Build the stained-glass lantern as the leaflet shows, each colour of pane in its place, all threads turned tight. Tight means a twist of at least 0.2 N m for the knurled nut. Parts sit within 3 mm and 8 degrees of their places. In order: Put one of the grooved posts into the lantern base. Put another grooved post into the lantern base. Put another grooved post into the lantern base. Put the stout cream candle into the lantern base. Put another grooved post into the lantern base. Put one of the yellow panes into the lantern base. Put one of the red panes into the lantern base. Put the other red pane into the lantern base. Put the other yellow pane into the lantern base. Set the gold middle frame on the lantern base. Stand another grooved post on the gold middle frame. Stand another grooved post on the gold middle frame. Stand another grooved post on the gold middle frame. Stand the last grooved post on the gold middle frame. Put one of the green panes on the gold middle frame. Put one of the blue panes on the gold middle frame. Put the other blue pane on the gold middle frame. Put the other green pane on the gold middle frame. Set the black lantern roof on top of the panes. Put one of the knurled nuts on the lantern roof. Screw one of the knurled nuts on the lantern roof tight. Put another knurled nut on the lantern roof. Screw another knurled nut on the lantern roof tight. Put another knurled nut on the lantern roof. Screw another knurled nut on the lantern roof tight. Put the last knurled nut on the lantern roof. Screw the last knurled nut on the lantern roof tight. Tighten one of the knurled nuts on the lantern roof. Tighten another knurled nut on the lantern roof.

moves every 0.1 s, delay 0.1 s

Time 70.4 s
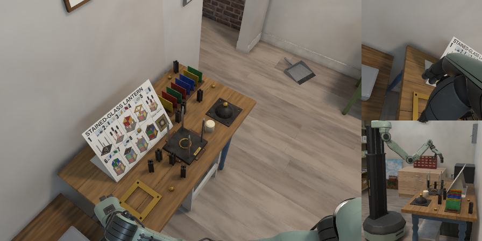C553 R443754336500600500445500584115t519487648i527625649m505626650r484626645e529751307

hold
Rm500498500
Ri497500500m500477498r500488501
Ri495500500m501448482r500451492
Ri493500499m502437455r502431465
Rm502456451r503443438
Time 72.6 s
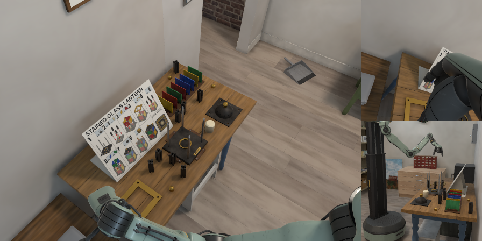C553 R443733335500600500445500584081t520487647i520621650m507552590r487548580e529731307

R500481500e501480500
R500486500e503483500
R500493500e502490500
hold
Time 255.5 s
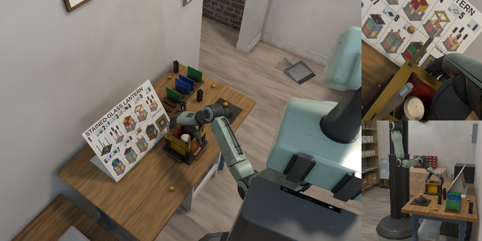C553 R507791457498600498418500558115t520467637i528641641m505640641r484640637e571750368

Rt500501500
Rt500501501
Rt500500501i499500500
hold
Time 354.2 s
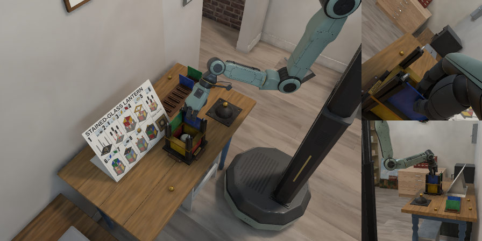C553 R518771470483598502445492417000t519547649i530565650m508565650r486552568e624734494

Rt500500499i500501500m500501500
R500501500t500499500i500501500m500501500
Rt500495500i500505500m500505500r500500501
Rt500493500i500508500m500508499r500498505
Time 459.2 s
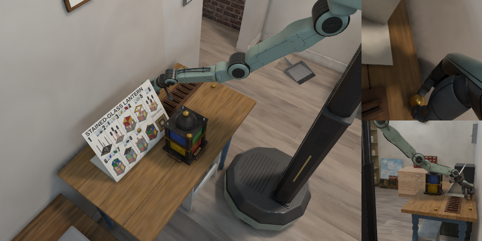C553 R459809538498591541400500494008t519537648i521576650m508553578r487550570e569725506

R501457500
R500450500500502500500
R501447499
R503448496500502499500
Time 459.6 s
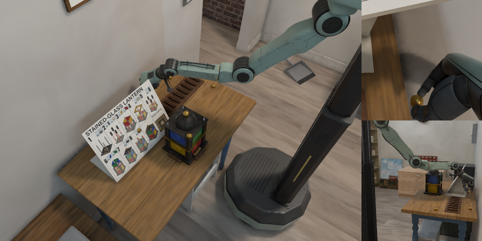C553 R459791538497591541400499496008t519538648i521576650m508554576r487551568e575730505

R507449492500502499500
R509449487500502499500
R514453481500502499500
R517456477500502499500
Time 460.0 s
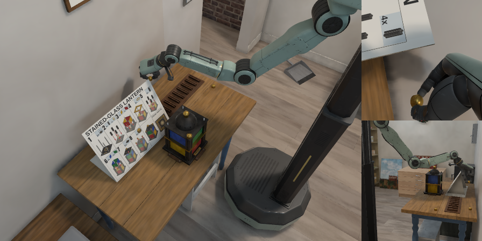C553 R462768534498591541400499498008t519538648i521576650m508554576r487551568e576731503

R521462472500502499500
R525467467500503499500
R528473464
R529479461500502499500
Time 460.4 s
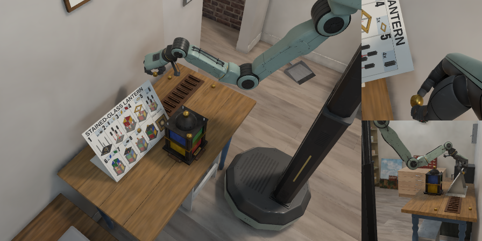C553 R471751522499591541400498501008t519538648i521576650m508554576r487551568e580734498

R530483460500502499500
R530486460500502498500
R531487459500502498500
R531489458500502499500
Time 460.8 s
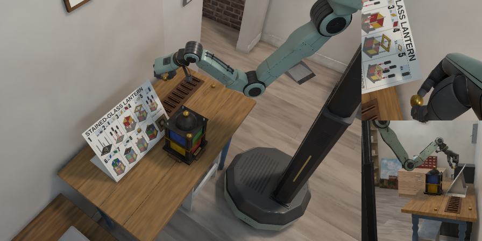C553 R485742505500591541400499503008t519538648i521576650m508554576r487551568e585738490

R531493458500502499500
R531500459500503499500
R526515464
R520530472500502499500
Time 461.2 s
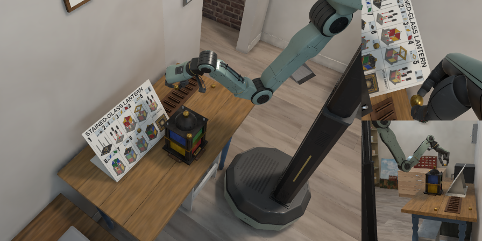C553 R499740487501591541400498506008t519538648i521576650m508554576r487551568e592741482

R512534483500502499500
R505531493500502499500t502511497r500501499
R502523498
R501515499
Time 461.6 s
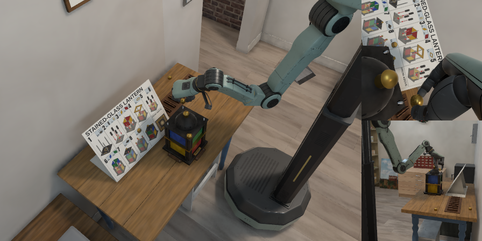C553 R505753478503591541400499509008t519537648i521576650m508554576r487551568e602745481

R500506499
hold
hold
hold
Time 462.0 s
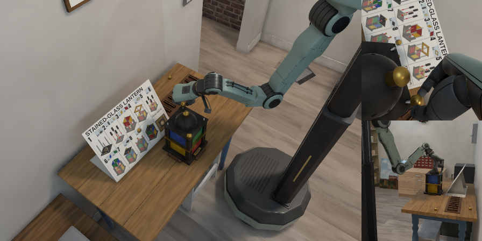C553 R505757478503591541400499509008t520537648i521576650m508554576r487552567e604746481

R500501501
R500503500
R500505500
R500506500
R500505500
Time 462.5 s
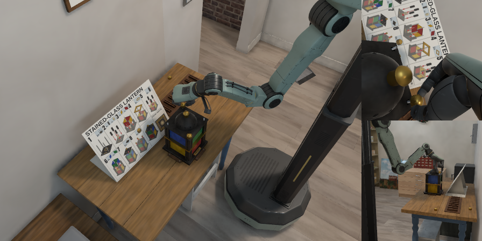C553 R505758478503591541400500509008t520537648i521576650m508554576r487552567e604746481

R500505500499500500500
R500505500
R500505500
R500503500
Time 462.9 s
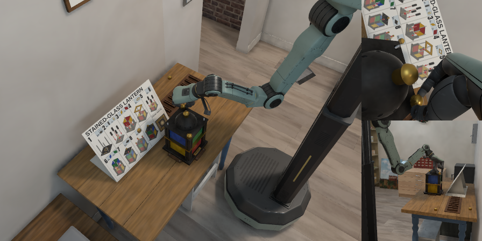C553 R505761478504592540400500509008t520537648i521576650m508554576r487552567e605747482

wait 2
Rt501506498i501493498
Rt500501500i500499500
Rt500499500i500501500
hold
Rt500499500i500501500
Ri500501500
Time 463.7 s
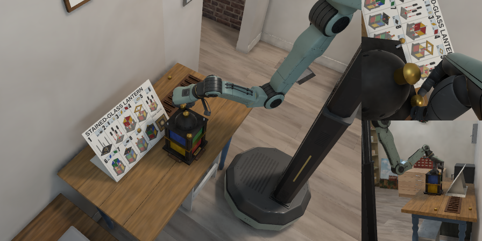C553 R505762478503592540400500509011t519535649i521578650m508554576r487552567e606747482

Rt500496500i499504500
Rt500494500i499505500m500500502r500498505
Rm500498509r500496508
Rt500498500i500501500m500499510r500497509
Rm500497506r500499507
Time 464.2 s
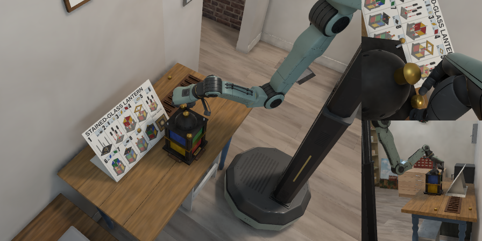C553 R505762478503592540400500509019t519530649i520583650m508553580r487550572e606747482

Rm500499504
Rm500500503r500500503
hold
hold
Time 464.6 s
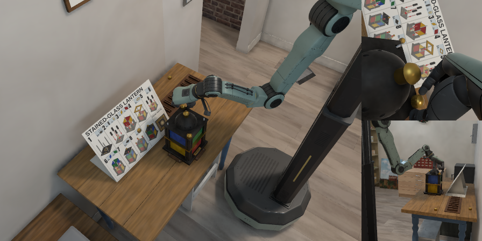C553 R505762478503592540400500509018t519530649i520583650m508551588r487548579e606747482

R500499501496500500500m500501501
R500499502491500500500
R500499504487500501500
R500499504483500502500
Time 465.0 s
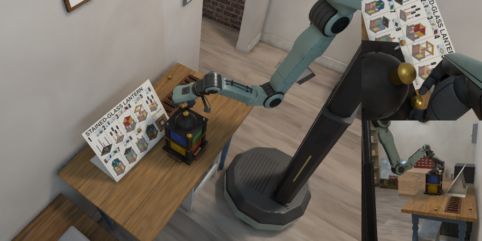C553 R505762478503595531400500509019t519530649i520583650m508552589r487548580e606747483

R501499504482500502500
R501499504483500502500
R500499503486500501500
R500500502490500501500
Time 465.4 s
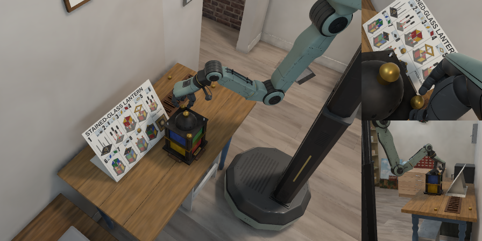C553 R505761479501600506400500509019t519530649i520583650m508552589r487548580e608748488

hold
hold
R500499500
hold
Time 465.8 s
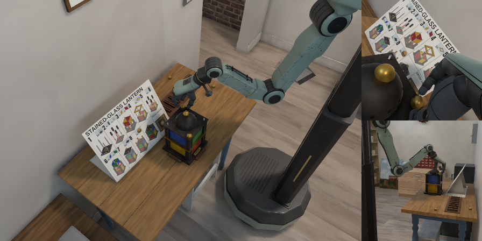C553 R505761479500600500400500509019t519530649i520583650m508552589r487548580e609749490

hold
hold
Rt500503500i500496500
Rt500505500i500495500
Rt500505500i500495500
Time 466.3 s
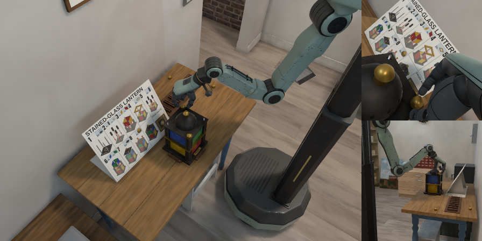C553 R505761479500600500400500509016t519531649i520581650m508552589r487548580e608748490

Rt500504500i501494500
Rt500504500i501494500
Rt500499500i500497500
Rt500503499i500496499r500500499
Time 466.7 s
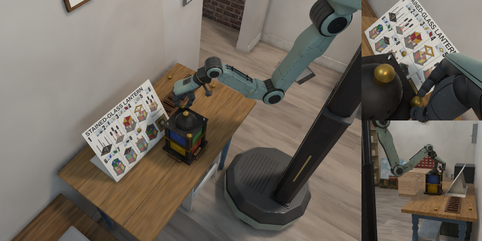C553 R505761479500600500400500509010t519535649i521575651m508552589r487548580e608748490

Rt501507498i501493498m500500497r500500497
Rt501508498i501493497m500500496r500500496
Rt500509498i501492497m500500496r500500496
Ri501492498m500500496r500500497
Rm500500496r500500497
Rt501508498m500500496r500500497
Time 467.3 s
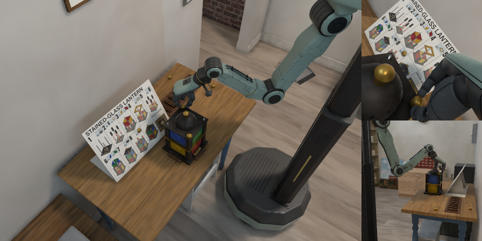C553 R505761479500600500400500509009t519536648i521575650m508552584r487548575e609748490

Ri501491498m500500496r500501497
Rm500500496r500501497
hold
Rm500501497r500501497
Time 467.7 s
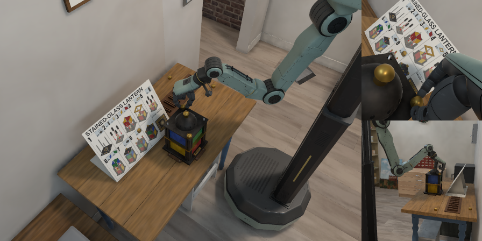C553 R505761479500600500400500509009t520536648i521575650m509552579r487549571e609748490

hold
hold
Rm500501499r500502499
hold
hold
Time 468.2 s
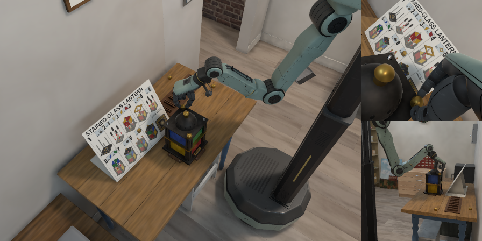C553 R505761479500600500400500509010t520536648i521575650m509554576r487552567e609748490

Rt501503499i501497499m500499502r500499502
Rt500496500i500504500m500499503r500498503
Rt498496500i502504500m500499504r500498503
Rt492498500i507502500m500500503r500499503
Rt486503500i512497500m500500503
Rt485507500i514493500r500500502
